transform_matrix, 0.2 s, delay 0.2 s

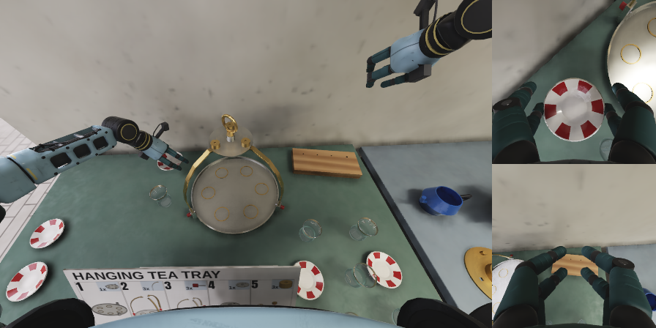R 581 -330 408, 64 0 -77, 0 -100 0, 20, tips 19 -18 131, 19 18 131, -19 18 131, -19 -18 131. L 584 283 93, 32 -28 -91, -64 -76 1, 108, tips 18 62 131, 19 -62 131, -19 -53 133, -19 54 133. Base. Head 0 52. Camera 132 1 634, 61 0 -79, 0 -100 0
right matrix: 0.769 0.004 0.639 0.581 0.005 -1.000 0.001 -0.330 0.639 0.002 -0.769 0.408; gripper: 0.020; thumb: 0.019 -0.018 0.131; index: 0.019 0.018 0.131; middle: -0.019 0.018 0.131; ring: -0.019 -0.018 0.131
left matrix: 0.694 -0.645 0.320 0.584 -0.583 -0.764 -0.277 0.283 0.423 0.005 -0.906 0.093; gripper: 0.108; thumb: 0.018 0.062 0.131; index: 0.019 -0.062 0.131; middle: -0.019 -0.053 0.133; ring: -0.019 0.054 0.133
base: 0.000 0.000 0.000
head: -0.001 0.909

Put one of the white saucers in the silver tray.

right matrix: 0.767 0.005 0.641 0.578 0.004 -1.000 0.003 -0.331 0.641 0.000 -0.767 0.409; gripper: 0.021; thumb: 0.019 -0.019 0.131; index: 0.019 0.019 0.131; ring: -0.019 -0.019 0.131
left matrix: 0.693 -0.645 0.321 0.582 -0.583 -0.764 -0.275 0.283 0.423 0.003 -0.906 0.095; middle: -0.019 -0.037 0.135; ring: -0.019 0.038 0.135
base: -0.023 0.020 -0.194
